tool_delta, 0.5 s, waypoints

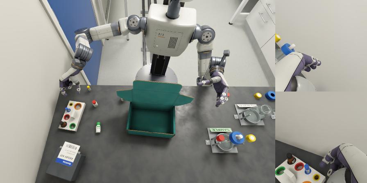R -337 717 364, 10 77 -63, -99 -1 -17, 32, tips 15 14 124, 15 79 125, 6 44 74, -10 41 65, -22 39 59. L 333 603 312, -82 -8 -57, -58 7 81, 96, tips 15 12 123, 21 -106 124, 4 -106 125, -13 -107 122, -28 -104 102. Base. Camera 1638, 1 89 46, 100 -1 0

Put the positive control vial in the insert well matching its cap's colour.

R413421444501500500501t500500500i500500500m500500500r500499501l500500500 L500500500 B500500500
